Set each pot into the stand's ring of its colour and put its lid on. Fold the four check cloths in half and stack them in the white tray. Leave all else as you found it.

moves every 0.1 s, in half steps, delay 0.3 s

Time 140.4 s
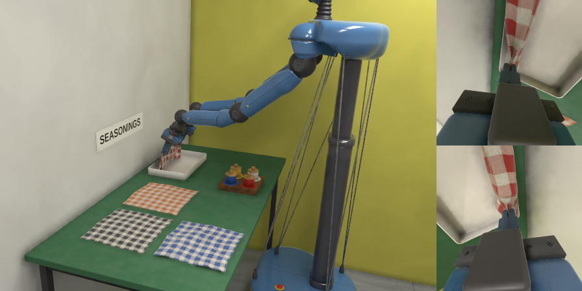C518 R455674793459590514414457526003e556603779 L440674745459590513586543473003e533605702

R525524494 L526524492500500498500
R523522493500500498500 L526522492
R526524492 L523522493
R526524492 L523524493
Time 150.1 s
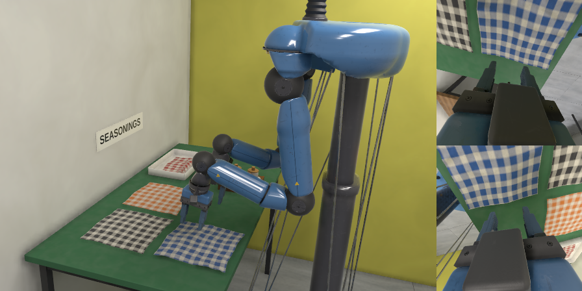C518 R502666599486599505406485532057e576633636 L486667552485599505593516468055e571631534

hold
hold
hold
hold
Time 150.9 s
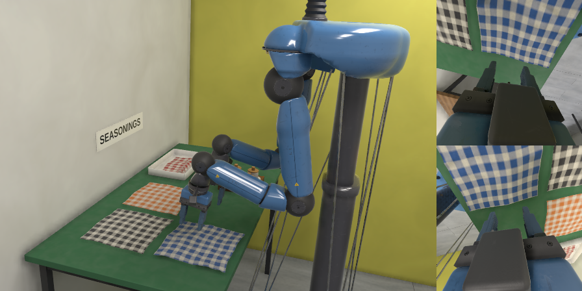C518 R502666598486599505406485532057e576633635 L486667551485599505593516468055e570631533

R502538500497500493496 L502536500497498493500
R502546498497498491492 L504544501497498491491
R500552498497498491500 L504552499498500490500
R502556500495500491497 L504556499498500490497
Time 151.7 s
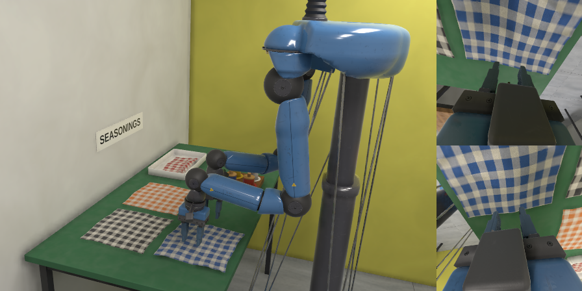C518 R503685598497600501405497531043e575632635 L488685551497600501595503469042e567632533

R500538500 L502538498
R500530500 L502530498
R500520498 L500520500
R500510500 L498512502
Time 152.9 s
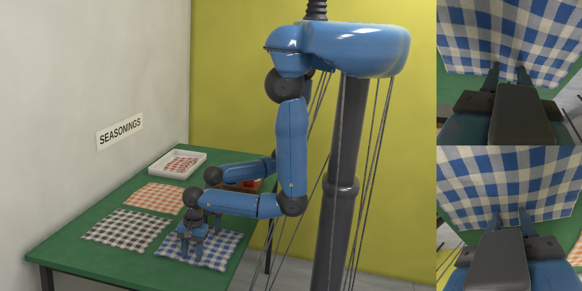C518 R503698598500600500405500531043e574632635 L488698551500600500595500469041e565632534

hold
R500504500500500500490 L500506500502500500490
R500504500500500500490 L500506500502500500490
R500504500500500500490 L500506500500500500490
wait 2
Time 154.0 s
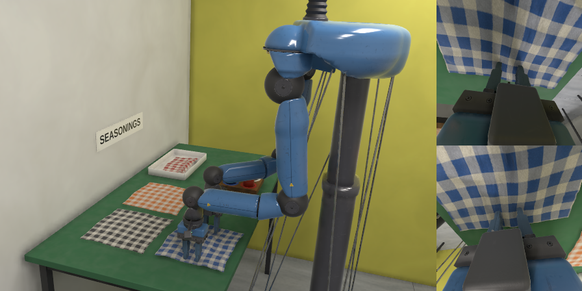C518 R503698598500600500405500531028e574632635 L488698551500600500595500469032e566632534

hold
hold
R498504502500500500493 L498506502500500500490
L498506502500500500490
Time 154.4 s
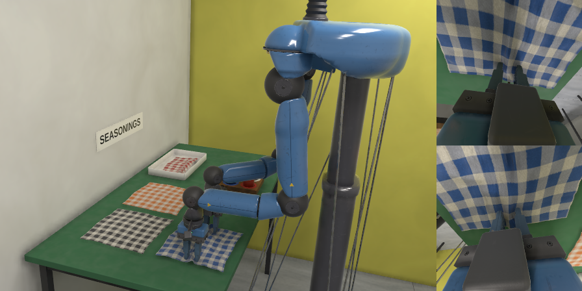C518 R504698598500600500405500531026e574632635 L488698551500600500595500469028e566632534

L498506502500500500490
L498506500500500500490
hold
hold
L500506500502500498508
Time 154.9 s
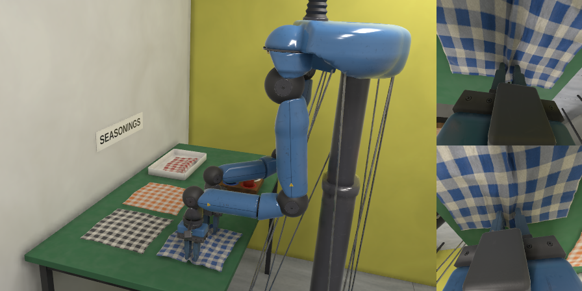C518 R503698598500600500405500531020e574632635 L488698551500600500595500469019e565632534

hold
L500506500500500500500
hold
hold
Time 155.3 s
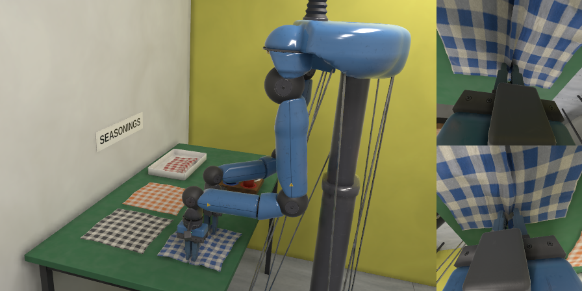C518 R503698598500600500405500531020e574632635 L488698551500600500595500469012e565632534

R498500500 L498500500500500500500
hold
hold
R500500500500500500503
hold
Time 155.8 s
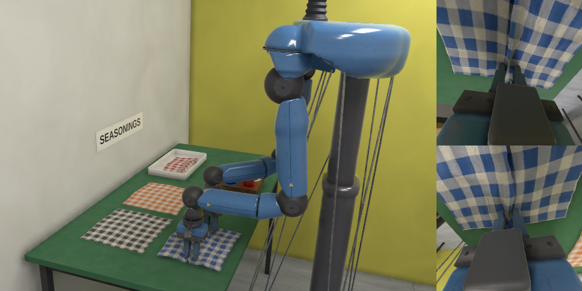C518 R503698598500600500405500531020e574632635 L488698551500600500595500469020e565632534

L500500500500500500497
R500502500500500500497 L500502500500500500496
R500504500500500500490 L500504500500500500490
R500504500500500500490 L500504500500500500491
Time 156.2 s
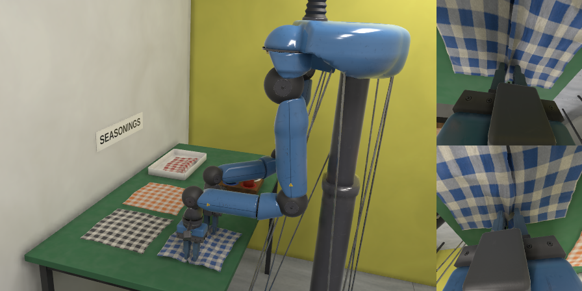C518 R503698598500600500405500531022e574632635 L487698551500600500595500469021e565632534

R500504500500500500490 L500504500500500500494
R500504500500500500491
R500504500500500500494
R500504500500500500495
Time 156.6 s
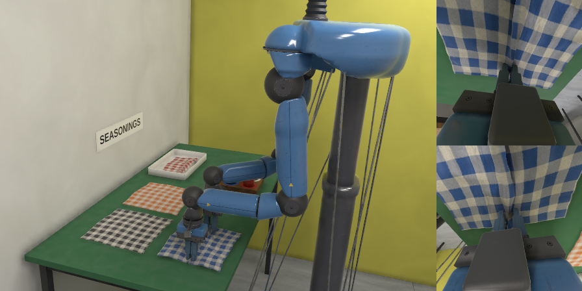C518 R503698598500600500405500531013e574632635 L487698551499600500595501469004e565632534

hold
hold
hold
hold
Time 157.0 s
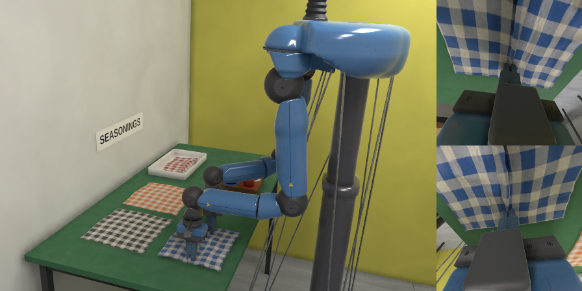C518 R503698598500600500405500531004e574632635 L487698551499600500595501469003e565632534

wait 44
R500498500 L500498500
R500490500 L500490500
R498476502 L500476500
R500460502 L500460500500502500500
R498444502500500502500 L498446502
R495436503 L493434503502502502500
R487434508501502506500 L487432508503502507500
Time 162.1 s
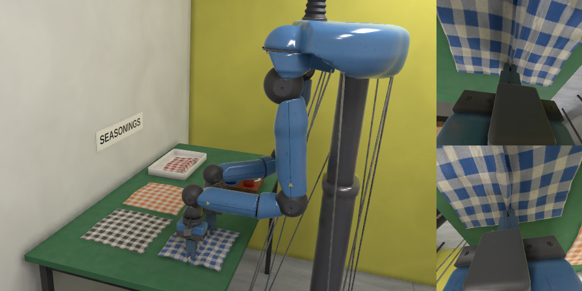C518 R503696598500600500405500531003e574632635 L487696551500600500595500469002e566632534

R478434513502502510500 L478434513505500509500
R471436518504500513500 L471438518504500511500
R464440521506500513500 L464442521504500513500
R458446526506500513500 L458446524504500513500
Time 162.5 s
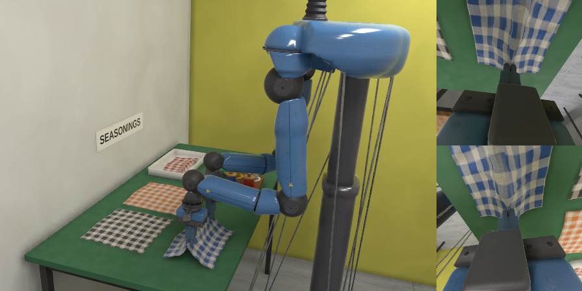C518 R501680600496600501405496532003e574632635 L485680552496600502595504468002e564632534

R453452527506500513500 L453450527504500513500
R449458530506500513500 L449458530504500513500
R446462532504500513500 L446462532504500513500
R444466534504500513500 L444466534504500513500
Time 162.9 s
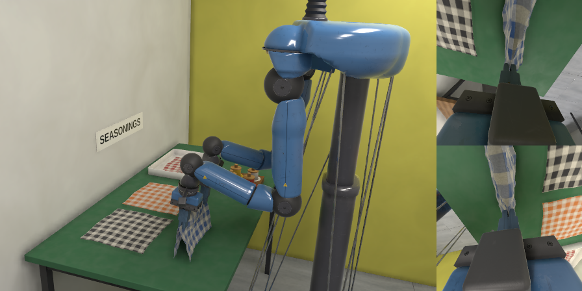C518 R494669604487599504406487532003e571632634 L478669556488599504594513468002e560633535

R444468536504500513500 L444468534504500513500
R444470536504500511500 L444470536504500511500
R444474536504500511500 L444474536504500511500
R442478537504500511500 L444478538504500511500
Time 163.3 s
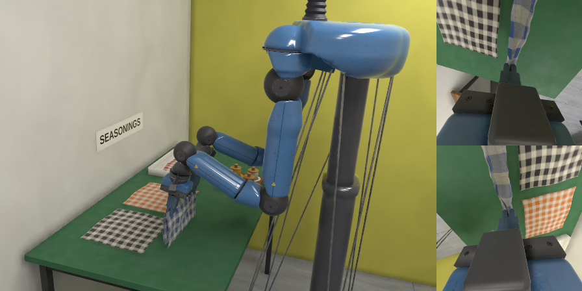C518 R482660611478597507408476531003e565631633 L466660563478597507592523469002e550633537

R443482542503500509500 L443482542503500509500
R445486544503500507500 L443486544503500507500
R445490544503500507500 L445490544503498507500
R445494544 L447494544
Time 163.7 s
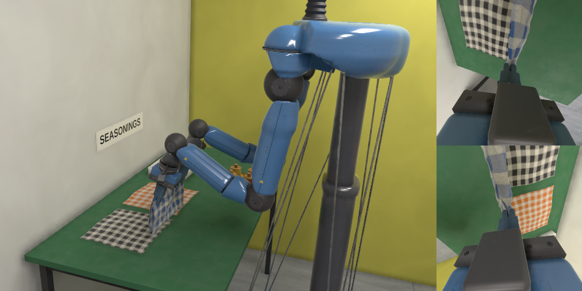C518 R469654619470595510410468530003e558629633 L453654571470595510590532470002e539632541

R447496544501500504500 L447496544501500504500
R446498546501500506500 L447498544501500504500
R446500546501498504500 L449500545501500504500
R446500546501498504500 L448500547501500504500
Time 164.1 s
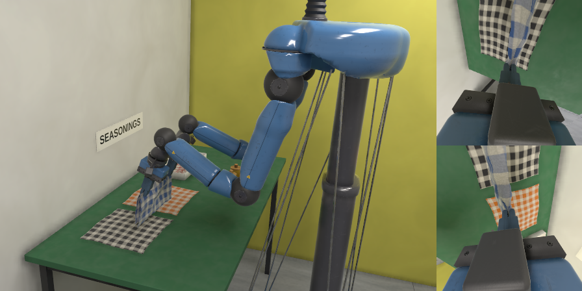C518 R456652629466593511411464529003e550626634 L441652581466593511589536471002e528629546

R446498546501500504500 L448498547501500504500
R446498546501500504500 L449498545501498504500
R446498546501500504500 L449498545501498504500
R449500545501500504500 L449498545501500504500
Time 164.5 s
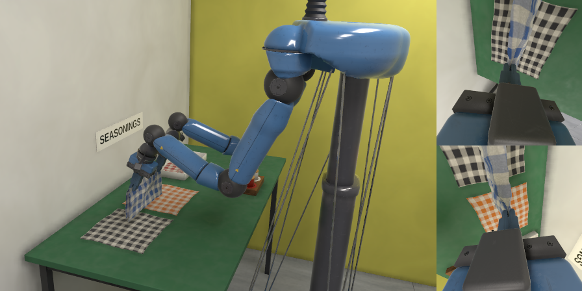C518 R443652640463592512412461528003e540622638 L427652593464592512588538471002e516624554

R449498543501500504500 L449498545501500504500
R458498538501500504500 L458500538501500504500
R467498529 L467498529
R479498519 L479498519502500502500
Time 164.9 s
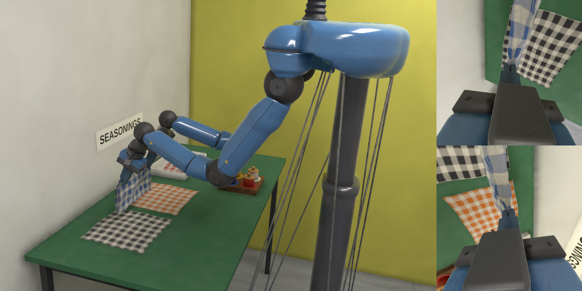C518 R432652649461591512413459528003e533618641 L417652601461591512587541472002e508619559

R486498510 L488498510
R495500505 L495498503
hold
hold
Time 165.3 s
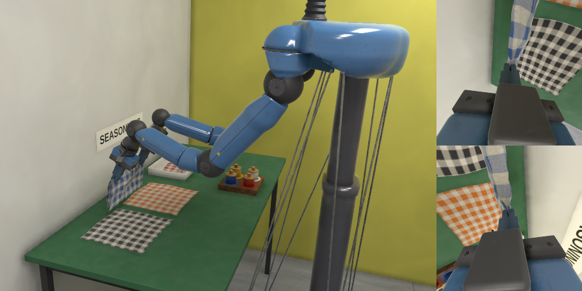C518 R424652656459590513414457528003e527613643 L409652608460591513586542472002e502614563

hold
hold
hold
hold
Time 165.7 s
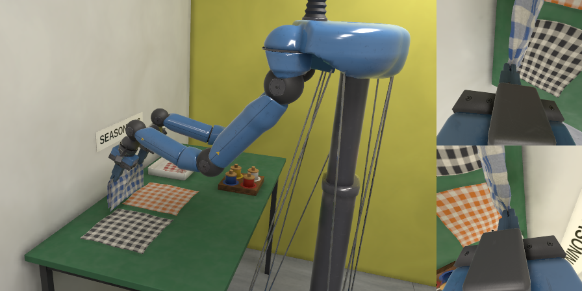C518 R423652657459590513414457528003e526613644 L408652609459590513586543473002e502613564

hold
hold
hold
hold
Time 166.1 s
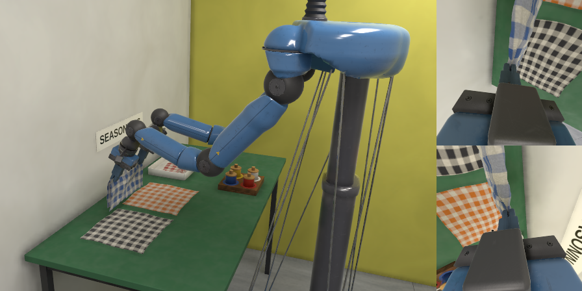C518 R423652657459590513414457528003e526613644 L408652609459590513586543473002e502613564

hold
hold
hold
hold
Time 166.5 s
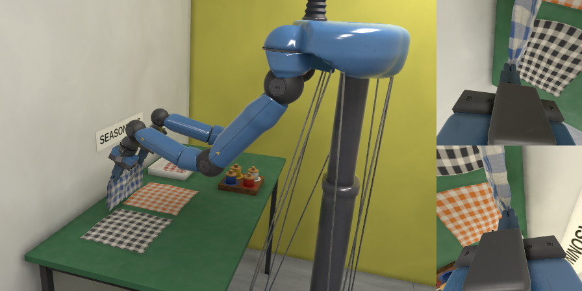C518 R423652657459590513414457528003e526613644 L408652609459590513586543473002e502613564

hold
hold
B500498500
B500493500
B500486500
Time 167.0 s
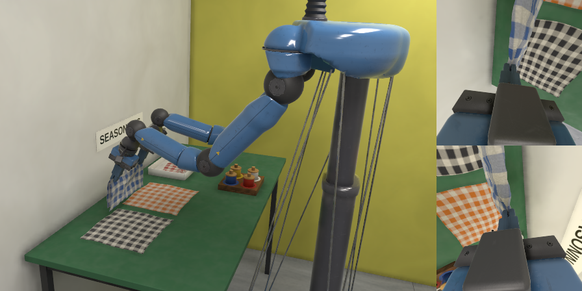C518 R423652657459590513414457528003e526613644 L408652609459590513586543473002e502613564

B501479500
B501473500
B501466500
B500461500
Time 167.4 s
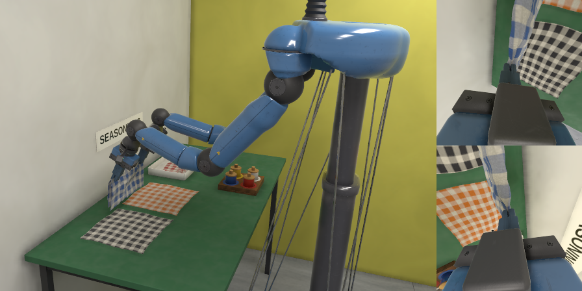C518 R424652660459590513414457527003e527613649 L409652612459590514586543473002e503613569

B501455500
B501451500
B501447500
B501443500
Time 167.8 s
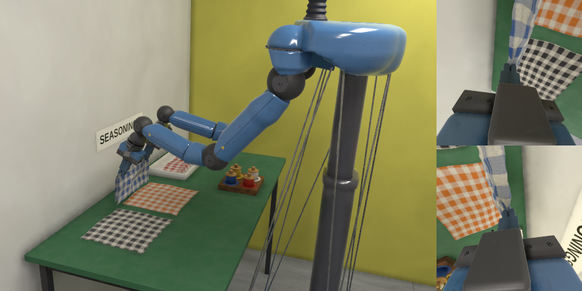C518 R429652676459590513414457528003e532613665 L414652628459590513586543473002e508613585

B501440500
B501438500
B501436500
B502435500
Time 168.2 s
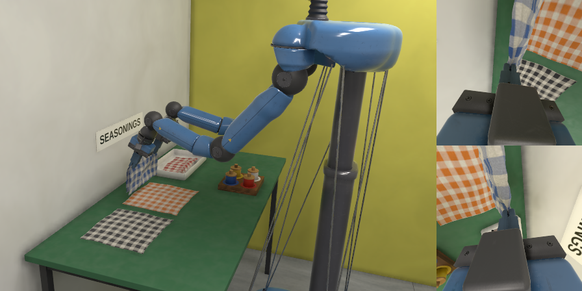C518 R435652699459590513414457528003e539613690 L421652651459590513586543473002e515613610

B502435500
B501436500
B501437500
B501438500
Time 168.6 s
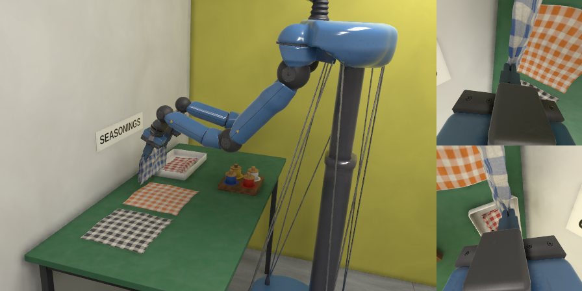C518 R443652727459590513414457528003e547613717 L429652679459590513586543473002e523613637

B501441500
B501444500
B501449500
B501453500
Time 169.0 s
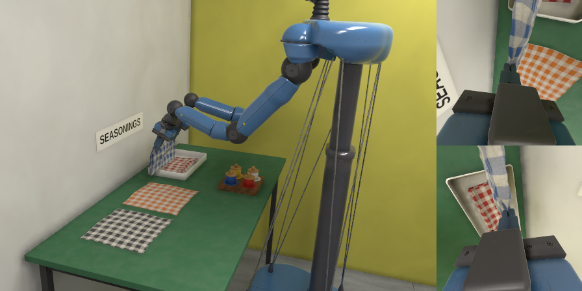C518 R450652751459590513414457528003e553613738 L435652703459590513586543473002e529613658

R501498496502500500500 B501458500
R501498496 B501463500
B501469500
B500476500
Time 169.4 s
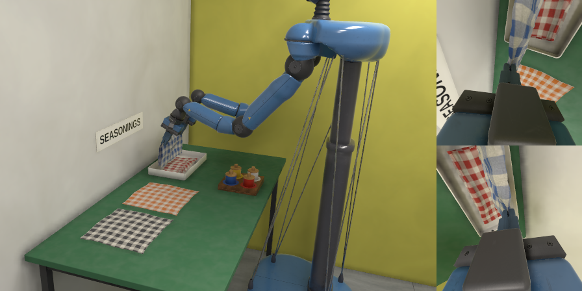C518 R457652774459590512414457528003e560613760 L442652726459590513586543473002e535613680

B500482500
B500489500
B500495500
hold
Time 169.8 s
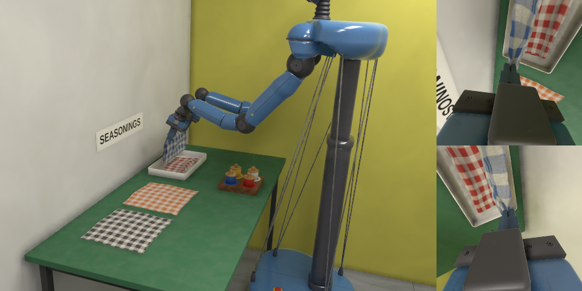C518 R461652787459590513414457527003e564613774 L446652740459590513586543473002e539613694

hold
hold
hold
hold
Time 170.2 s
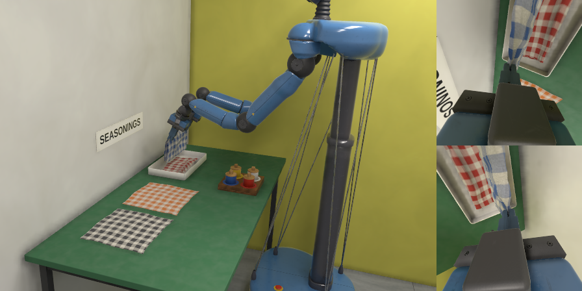C518 R462652790459590513414457527003e565613777 L447652742459590513586543473002e540613697

R500500502 L498500502
R494502501 L494502501
R487504504 L489504504
R483506505 L483506505
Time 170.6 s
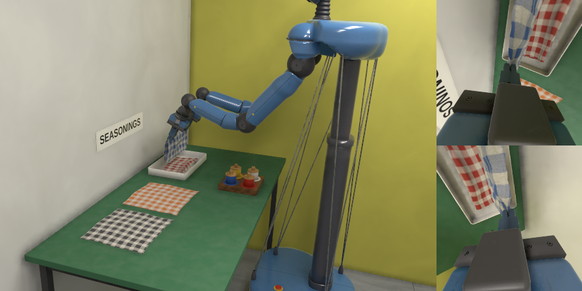C518 R462652790459590513414457527003e565613777 L447652742459590513586543473002e540613697

R478510509 L476508508
R472512512 L472512512
R470512513 L470512513
R472512512 L470512512500500502500
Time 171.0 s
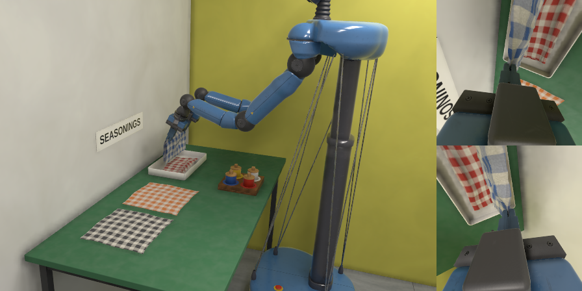C518 R459653790459590513414457527003e562611777 L444653743459590513586543473002e538612698

R472514510 L470512512
R474516510 L472516510
R478520509 L478520509
R485526506 L485526506
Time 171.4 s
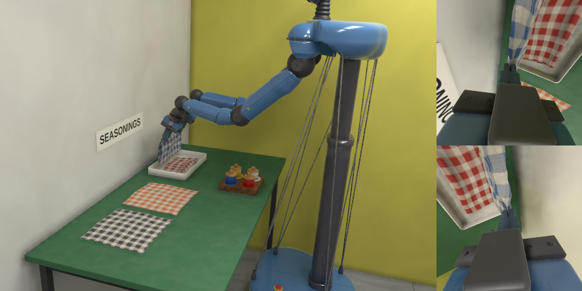C518 R453656793459590513414457527003e557605778 L438656745459590513586543473002e532606700

R493530503 L493530503
R502532500 L502532500
R513528496 L513530496
R521524493 L521524493
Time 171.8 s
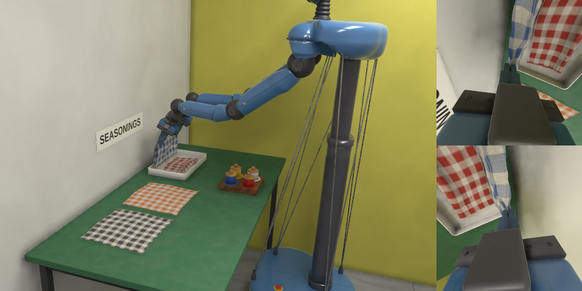C518 R448661795459590513414457527003e551599780 L432661747459590513586543473002e527599703

R528522492 L528520492
R530518490 L530518490
R530520490 L530520490
R528522492 L528522492
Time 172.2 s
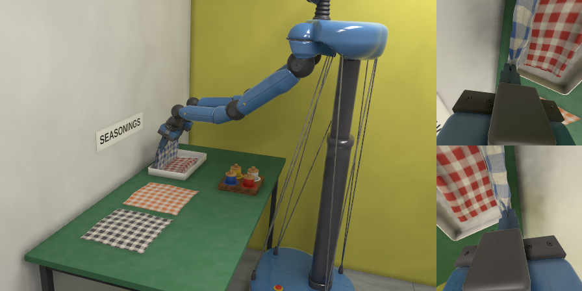C518 R450668794459590513414457527003e553601779 L434668747459590513586543473002e529601702

R526524492 L526524492
R524524492 L526524492
R523524493 L525524494498500498500
R525524494498500498500 L523524493
